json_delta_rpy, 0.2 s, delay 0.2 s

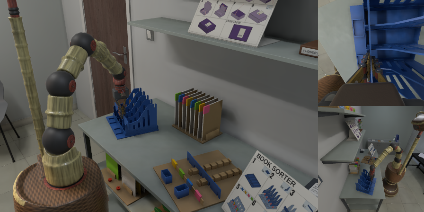R 455 442 96, 0 0 -100, 100 -6 0, 3. Base. Camera -27 -1064 917, 40 81 -44, 90 -44 -1

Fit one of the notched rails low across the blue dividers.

{"arm": {"position": {"x": -0.3, "y": -0.2, "z": -6.5}, "grip": 0.00}}
